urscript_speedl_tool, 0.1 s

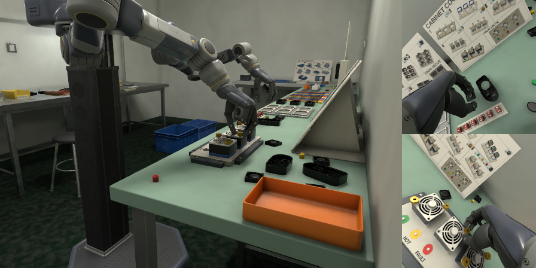R 111 198 775, -1 100 0, 98 1 -19, 14, tips 15 33 124, 24 61 125, 6 62 125, -10 42 57, -22 41 52. L 272 169 1209, 0 100 0, -88 0 47, 22, tips 16 -28 125, 24 -65 125, 6 -65 125, -10 -40 66, -22 -40 59. Base. Camera 267, 0 26 97, 100 0 0

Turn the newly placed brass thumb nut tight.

speedl(in_tool([0.005, -0.006, 0.002, 0.00, -0.03, -1.25]), a=5) # right
rq_move(215) # right
set_thumb([0.000, 0.000, 0.000]) # right
set_index([0.000, 0.000, 0.000]) # right
set_middle([0.000, 0.000, 0.000]) # right
set_ring([0.001, 0.003, -0.019]) # right
set_little([-0.002, 0.004, -0.014]) # right
speedl(in_tool([0.000, 0.000, 0.000, 0.00, 0.00, 0.00]), a=5) # left
rq_move(197) # left
set_thumb([0.000, 0.000, 0.000]) # left
set_index([0.000, 0.000, 0.000]) # left
set_middle([0.000, 0.000, 0.000]) # left
set_ring([0.000, 0.000, 0.000]) # left
set_little([0.000, 0.000, 0.000]) # left
set_base([0.000, 0.000, 0.00])
